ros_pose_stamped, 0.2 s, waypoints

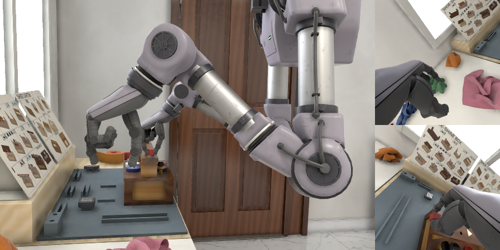R 417 -254 206, 2 1 -100, 100 3 2, 4, tips 15 32 124, 21 56 125, 5 45 63, -12 43 56, -28 40 51. L 379 300 294, 0 0 -100, -100 0 0, 38, tips 15 -10 124, 24 -82 125, 5 -44 74, -11 -40 66, -27 -38 59. Base. Camera 182 959 438, 9 -99 -12, -100 -10 2
right_pose: {position: {x: 0.4172, y: -0.2536, z: 0.2062}, orientation: {x: 0.697, y: 0.717, z: 0.012, w: 0.002}}
right_gripper: {position: 0.0038}
right_thumb: {thumb_x: 0.0152, thumb_y: 0.0317, thumb_z: 0.1238}
right_index: {index_x: 0.0213, index_y: 0.0564, index_z: 0.1252}
right_middle: {middle_x: 0.0050, middle_y: 0.0448, middle_z: 0.0628}
right_ring: {ring_x: -0.0118, ring_y: 0.0431, ring_z: 0.0556}
right_little: {little_x: -0.0277, little_y: 0.0398, little_z: 0.0510}
left_pose: {position: {x: 0.3795, y: 0.2999, z: 0.2936}, orientation: {x: -0.706, y: 0.708, z: -0.001, w: 0.001}}
left_gripper: {position: 0.0379}
left_thumb: {thumb_x: 0.0148, thumb_y: -0.0102, thumb_z: 0.1240}
left_index: {index_x: 0.0237, index_y: -0.0824, index_z: 0.1255}
left_middle: {middle_x: 0.0050, middle_y: -0.0437, middle_z: 0.0742}
left_ring: {ring_x: -0.0113, ring_y: -0.0399, ring_z: 0.0659}
left_little: {little_x: -0.0271, little_y: -0.0377, little_z: 0.0595}
base: {forward: 0.0000, left: 0.0000, turn_left: 0.000}

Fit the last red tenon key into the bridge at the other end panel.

right_pose: {position: {x: 0.4176, y: -0.2536, z: 0.2050}, orientation: {x: 0.696, y: 0.718, z: 0.011, w: 0.000}}
right_gripper: {position: 0.0000}
right_thumb: {thumb_x: 0.0186, thumb_y: 0.0479, thumb_z: 0.1187}
right_index: {index_x: 0.0203, index_y: 0.0406, index_z: 0.1185}
right_middle: {middle_x: 0.0050, middle_y: 0.0446, middle_z: 0.0633}
right_ring: {ring_x: -0.0116, ring_y: 0.0432, ring_z: 0.0556}
right_little: {little_x: -0.0275, little_y: 0.0399, little_z: 0.0509}
left_pose: {position: {x: 0.3805, y: 0.2999, z: 0.2937}, orientation: {x: -0.704, y: 0.710, z: -0.003, w: -0.003}}
left_gripper: {position: 0.0381}
left_thumb: {thumb_x: 0.0142, thumb_y: -0.0099, thumb_z: 0.1240}
left_index: {index_x: 0.0241, index_y: -0.0820, index_z: 0.1253}
left_middle: {middle_x: 0.0050, middle_y: -0.0437, middle_z: 0.0743}
left_ring: {ring_x: -0.0115, ring_y: -0.0403, ring_z: 0.0651}
left_little: {little_x: -0.0271, little_y: -0.0379, little_z: 0.0593}
base: {forward: 0.0002, left: -0.0005, turn_left: 0.000}
